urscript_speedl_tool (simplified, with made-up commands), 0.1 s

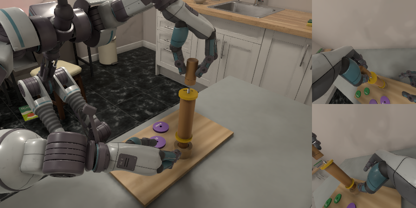R 27 457 486, 48 46 74, 84 -1 -54, 32, tips 21 22 153, 22 94 155, 9 54 93. L 96 274 594, -1 100 1, -100 -1 5, 20, tips 22 -38 153, 34 -78 154, 9 -78 154. Camera 1411, 1 55 84, 100 -2 0

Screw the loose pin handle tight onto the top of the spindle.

right: speedl(in_tool([-0.001, -0.001, -0.002, 0.00, 0.00, 0.00]), a=5)
right: rq_move(188)
right: set_thumb([0.000, 0.000, 0.000])
right: set_index([0.000, 0.000, 0.000])
right: set_middle([0.000, 0.000, 0.000])
left: speedl(in_tool([0.005, -0.002, 0.010, 0.00, 0.00, 0.00]), a=5)
left: rq_move(244)
left: set_thumb([0.000, 0.000, 0.000])
left: set_index([0.000, 0.000, 0.000])
left: set_middle([0.000, 0.000, 0.000])
